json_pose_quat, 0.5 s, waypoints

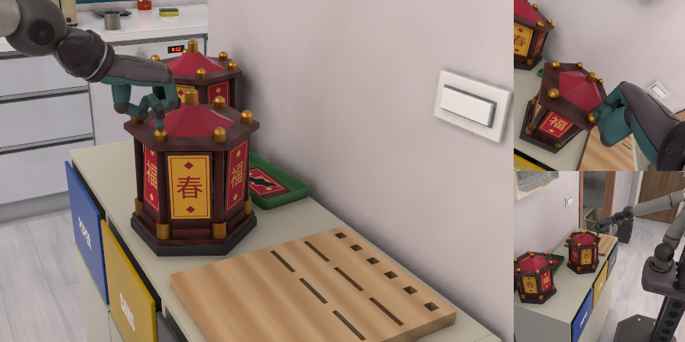R 475 -26 1136, 28 2 -96, 96 4 28, 0, tips 21 44 80, 17 48 124, 6 44 74, -10 40 66, -22 39 60. Base. Camera 155 -830 1450, 48 77 -42, 85 -52 2
{"arm": {"position": [0.475, -0.026, 1.136], "rotation": [0.096, 0.685, 0.715, 0.106], "gripper": 0.000, "thumb": [0.021, 0.044, 0.080], "index": [0.017, 0.048, 0.124], "middle": [0.006, 0.044, 0.074], "ring": [-0.010, 0.040, 0.066], "little": [-0.022, 0.039, 0.060]}, "base": [0.000, 0.000, 0.000]}

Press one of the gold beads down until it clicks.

{"arm": {"position": [0.477, -0.027, 1.149], "rotation": [0.090, 0.685, 0.716, 0.095], "thumb": [0.022, 0.044, 0.081], "index": [0.017, 0.048, 0.125], "middle": [0.006, 0.043, 0.075]}}
